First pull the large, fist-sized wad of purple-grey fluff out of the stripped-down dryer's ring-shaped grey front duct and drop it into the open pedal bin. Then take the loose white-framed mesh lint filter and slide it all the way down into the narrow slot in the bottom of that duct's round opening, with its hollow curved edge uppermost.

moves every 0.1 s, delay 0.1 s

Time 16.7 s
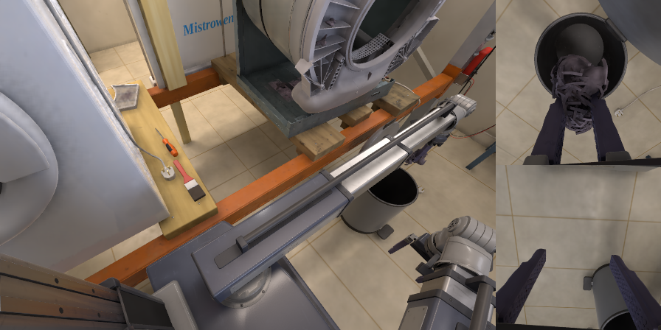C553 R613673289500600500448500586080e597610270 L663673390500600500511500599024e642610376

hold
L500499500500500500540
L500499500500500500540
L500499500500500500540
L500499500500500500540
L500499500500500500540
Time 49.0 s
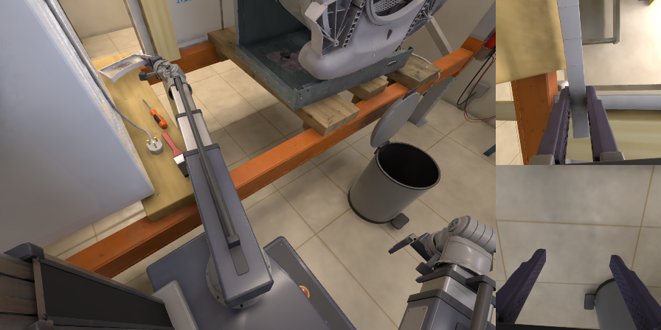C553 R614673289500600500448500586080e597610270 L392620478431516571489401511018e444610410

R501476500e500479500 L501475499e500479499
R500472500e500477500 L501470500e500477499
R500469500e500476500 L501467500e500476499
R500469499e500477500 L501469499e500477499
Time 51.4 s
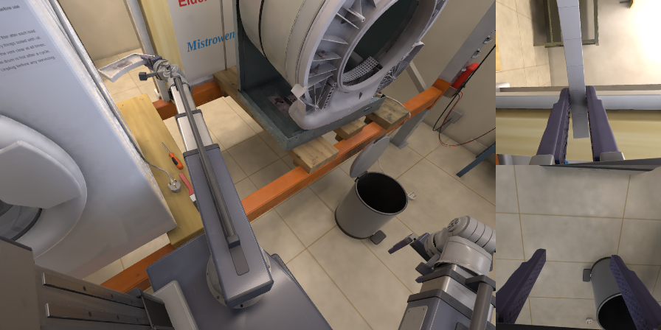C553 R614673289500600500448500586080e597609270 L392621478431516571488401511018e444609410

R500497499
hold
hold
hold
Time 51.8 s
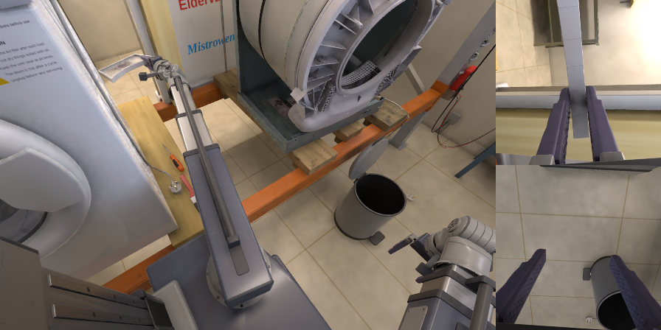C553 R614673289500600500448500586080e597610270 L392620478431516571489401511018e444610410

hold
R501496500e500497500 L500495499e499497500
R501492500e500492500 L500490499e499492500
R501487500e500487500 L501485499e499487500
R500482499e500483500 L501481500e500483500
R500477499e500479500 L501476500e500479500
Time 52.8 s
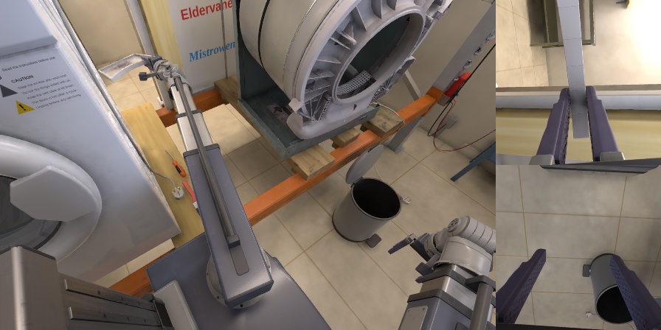C553 R614673289500600500448500586080e597609270 L392620478431515571489401510018e444609410

R500469499e500476500 L501470499e500476499
R501469499e500477500 L500471499e499477500
R501470500e500477500 L500472500e499477500
R501469500e500476500 L500473500e499476500
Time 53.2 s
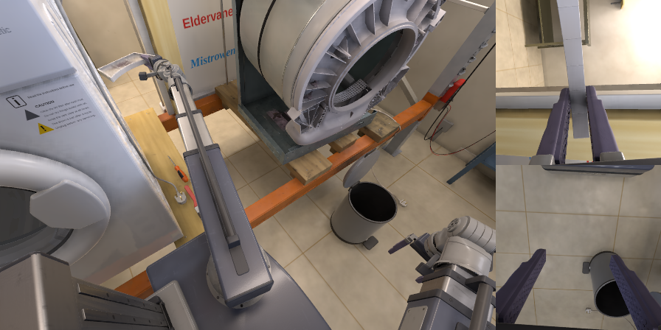C553 R614673289500600500448500586080e597610270 L392619478431514571490401510018e445610410

R500470499e500477500 L501473499e500477500
R500470499e500477500 L501472499e500477499
R501469499e500477500 L501471499e500477499
R501469500e500477500 L501471499e500477499
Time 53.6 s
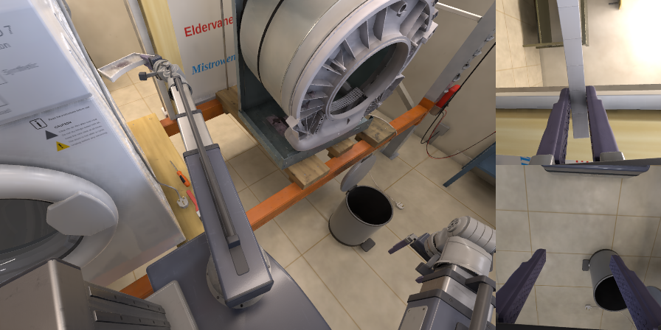C553 R614673289500600500448500586080e597610270 L392620478431515571490401510018e444610410

R501469500e500477500 L501472499e500477499
R500469499e500477500 L501472499e500477499
R501470499e500476500 L501472499e500476500
R501469499e500476500 L501471499e500476499
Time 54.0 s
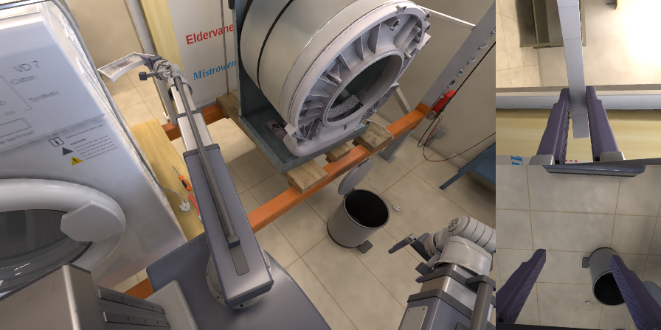C553 R614673289500600500448500586080e597610270 L392620478431514571490401510018e444610410

R501470499e500477500 L501472499e500477500
R500469499e500477500 L501472499e500477500
R500470500e500477500 L501472499e499477500
R501471500e500477500 L501473499e499477500
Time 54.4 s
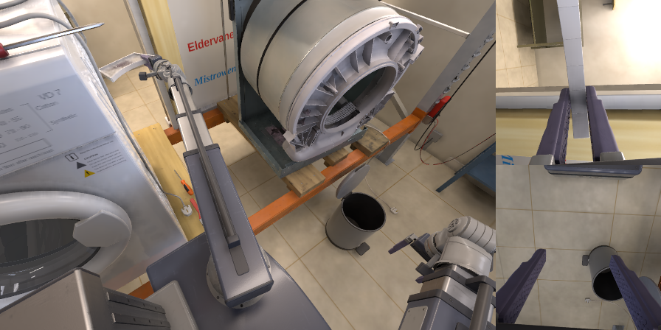C553 R614673289500600500448500586080e597610270 L392620477431514571490401510018e445610410

R501474499e500476500 L501476500e499476500
R501479499e500480500 L500481499e499480500
R501486499e500487500 L501487499e499487500
L501493499
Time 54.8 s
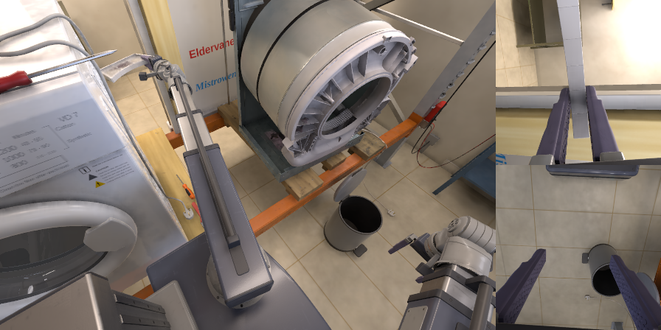C553 R614673289500600500448500586080e597610270 L392621478431516571488401511018e444610410

hold
hold
hold
L507499496
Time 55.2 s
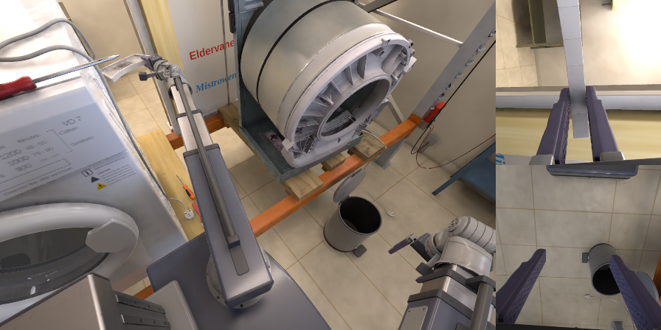C553 R614673289500600500448500586080e597610270 L392620478431516571489401511018e444610410

L515501491499499499500
L528504483497498499500
L538507477496497498500
L545509472495496497500
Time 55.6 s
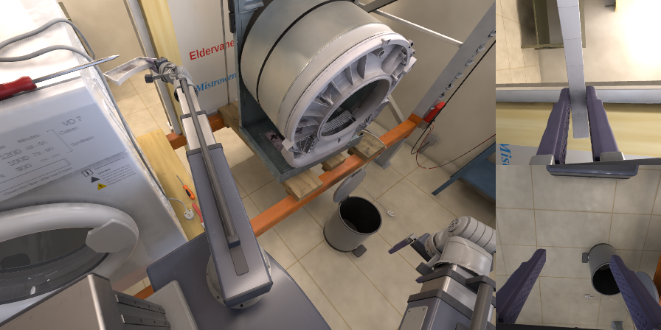C553 R614673289500600500448500586080e597610270 L402623472430519569487402514018e454610405

L547510469495496497500
L547511468494497497500
L547511468494497497500
L547511468495497496500
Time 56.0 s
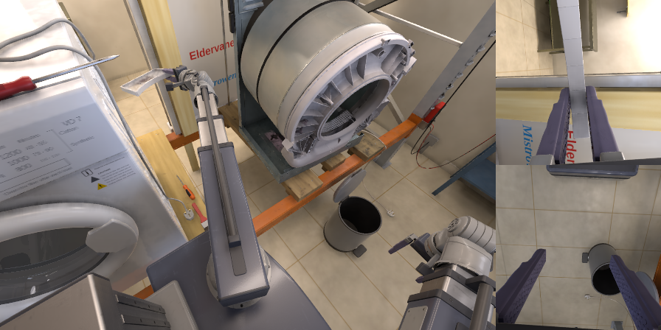C553 R614673289500600500448500586080e597610270 L421627459428527563482404520018e471610395

L547511468495497496500
L546512468495498496500
L546512468494498496500
R500499500 L546512467494498496500
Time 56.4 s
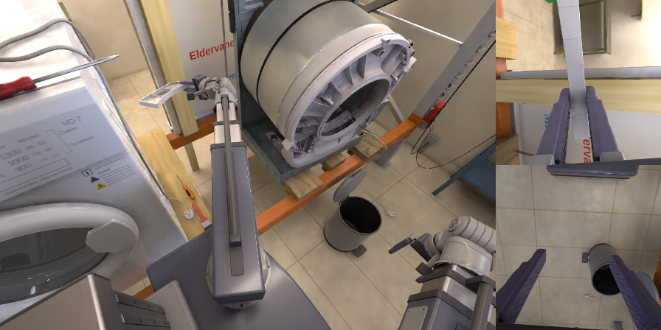C553 R614673289500600500448500586080e597610270 L440633446427536559475407526018e487610385

L546512467495499496500
L546512467495499495500
L546513467495499495500
L546513467495499495500
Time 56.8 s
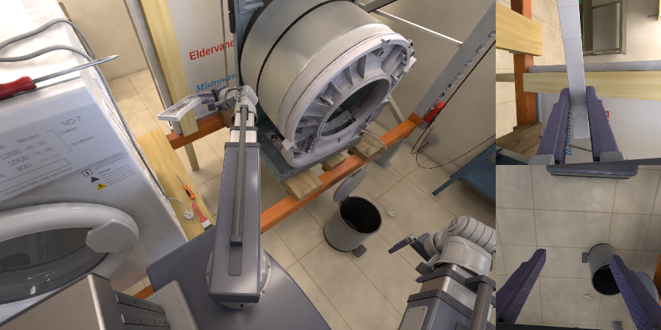C553 R614673289500600500448500586080e597610270 L456637435428543555470410531018e498610376

L546513467495499495500
L545513467495499494500
L546514466494499494500
L546514465494499494500
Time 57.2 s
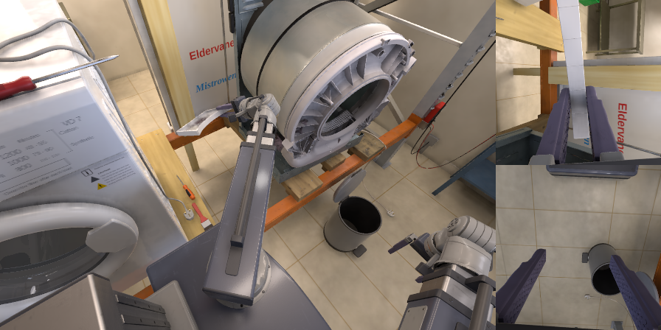C553 R613673289500600500448500586080e597610270 L477643419432553550462415538018e514610363

L545513465494499494500
L543513465495498494500
L544513465494498494500
L545513465494498493500
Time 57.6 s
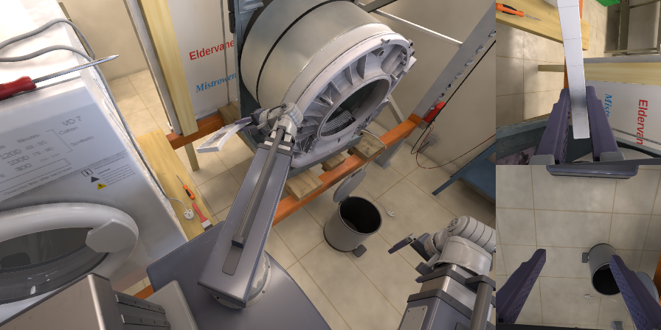C553 R613673289500600500448500586080e597610270 L495649405435562544455422543018e526610354

L546513465494498493500
L547513466494499493500
L547513468494500493500
L548513469494502493500
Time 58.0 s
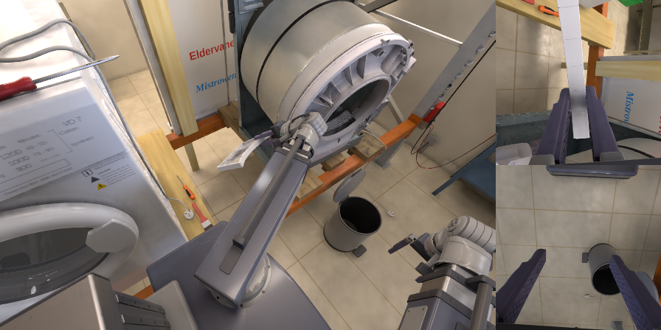C553 R613673289500600500448500586080e597610270 L511654392440570539448429547018e534610348

L549513471494503493500
L550512474494504493500
L552512479494505494500
L555510486494506494500
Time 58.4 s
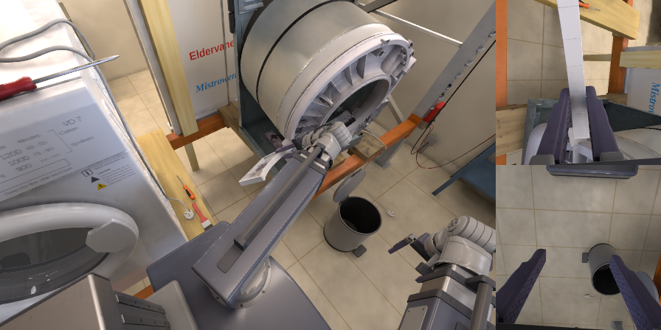C553 R613673289500600500448500586080e597610271 L533659380449579535444439556018e548610339

L557509494495507494500
L558507503497508494500
L556505510499508495500
L556503516500508496500
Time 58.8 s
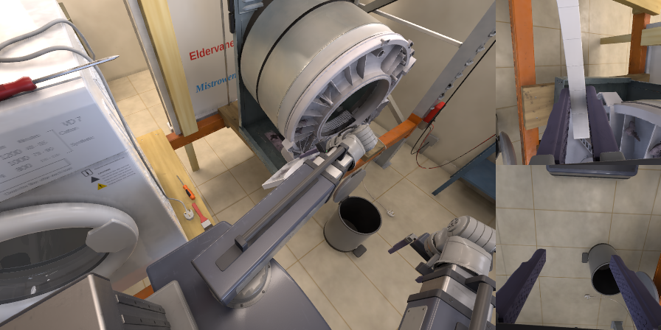C553 R613673289500600500448500586080e597610270 L553662379458583536446445564018e559610339

L555502521500508496500
L553502523501507496500
L552501525502506496500
L551499527502506497500
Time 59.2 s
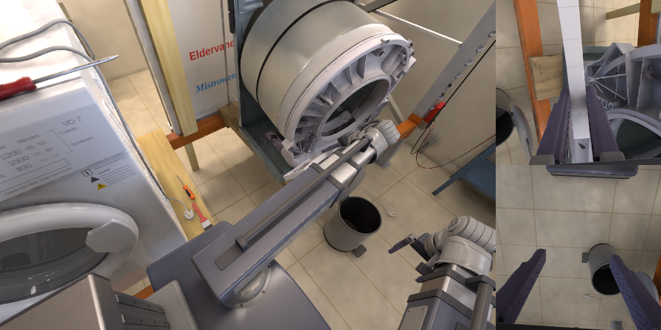C553 R613673289500600500448500586080e597610270 L576663387466585540450447569018e575610345

L551498530502507497500
L549498530503506498500
L549497531503506497500
L548497532504506497500
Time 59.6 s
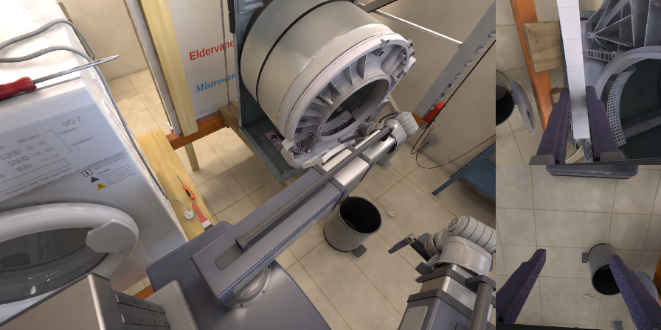C553 R613673289500600500448500586080e597610270 L596663399473585546454447571018e591610354

L547496533504506498500
L546496534504506498500
L545496534504505498500
L543495534504505498500
